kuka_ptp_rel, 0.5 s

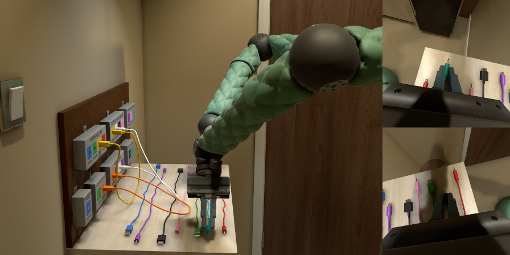R joints 95 37 -124 102 -108 93 -20, 746 -306 841, -1 -60 -80, -100 2 0, 9. L joints 94 33 -123 100 73 -93 160, 756 255 843, 1 61 -80, 100 -2 -1, 10. Torso joints 716. Base. Camera 759 1258 1300, 4 -98 -20, -100 -4 0

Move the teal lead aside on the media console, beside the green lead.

R: PTP_REL {A1 -1.73, A2 -0.67, A3 -0.33, A4 -1.35, A5 -0.97, A6 -1.13, A7 0.35}
R: GRIP(0.0)
L: PTP_REL {A1 -1.98, A2 -0.44, A3 0.07, A4 -1.40, A5 -1.28, A6 0.78, A7 0.11}
L: GRIP(0.0)
SET_torso({t1 -1.1})
